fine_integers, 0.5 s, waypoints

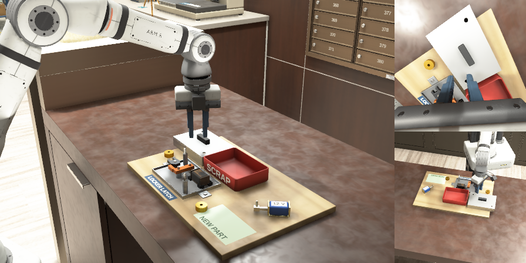R 590 -218 89, 0 0 -100, 64 -77 0, 24. Camera -272 -832 560, 74 53 -40, 57 -82 -2
59022,-21837,8928,-29550,-10609,56,2426

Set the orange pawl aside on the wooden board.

50231,-24445,8700,-31186,3935,73,2126
